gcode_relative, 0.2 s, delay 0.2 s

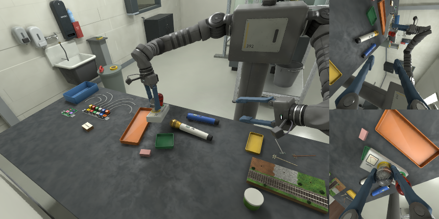R 537 -436 160, 13 16 -98, -55 -81 -21, 41. L 567 -33 238, -41 -84 -37, -20 -31 93, 62. Camera 1146 -48 661, -70 -39 -60, -41 91 -11

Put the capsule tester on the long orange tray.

T1 G91 G1 X8.0 Y-44.8 Z-8.7 A-2.7 B2.3 C-0.8 S31.6
